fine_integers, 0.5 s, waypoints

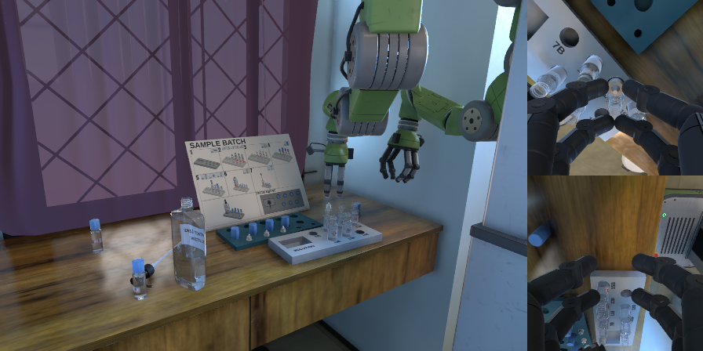R 418 -260 920, -2 21 -98, -100 -5 1, 30, tips 18 -23 146, 18 23 146, -18 23 147, -18 -23 147. L 457 -41 891, 1 0 -100, 74 -67 1, 11, tips 18 13 146, 18 -13 146, -18 -8 144, -18 7 145. Base. Camera -347 646 1206, 85 -47 -25, -48 -88 1
41802,-26013,92031,-21711,20631,2340,2974,1844,-2282,14617,1842,2292,14645,-1842,2324,14699,-1842,-2276,14659,45721,-4122,89068,28676,12723,120,1067,1842,1320,14585,1842,-1347,14617,-1842,-780,14449,-1842,748,14459,0,0,0

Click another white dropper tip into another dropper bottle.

41817,-26014,92023,-21709,20631,2335,2869,1843,-2257,14616,1842,2252,14653,-1842,2316,14704,-1842,-2237,14633,42526,-7363,88106,30204,8587,41,940,1843,1244,14609,1842,-1257,14615,-1842,-1259,14583,-1842,1228,14593,-42,64,3
